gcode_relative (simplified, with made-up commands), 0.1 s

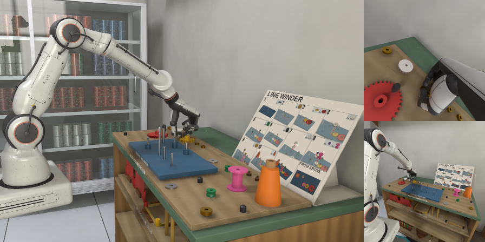R 725 23 20, -1 0 -100, 100 0 -1, 1, tips 24 48 155, 26 80 157, 9 61 104, -14 57 92, -30 56 83. Base. Camera -91 -1173 389, 55 81 -20, 83 -56 2

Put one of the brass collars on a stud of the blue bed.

G91 G1 X-0.4 Y-0.5 Z2.0 A0.0 B0.0 C0.0 S0.0
M100 (thumb) 0.8 1.8 0.6
M100 (index) 0.7 -1.2 0.5
M100 (middle) 0.1 0.1 -1.4
M100 (ring) 0.1 -0.1 -1.7
M100 (little) 0.4 1.0 -1.6
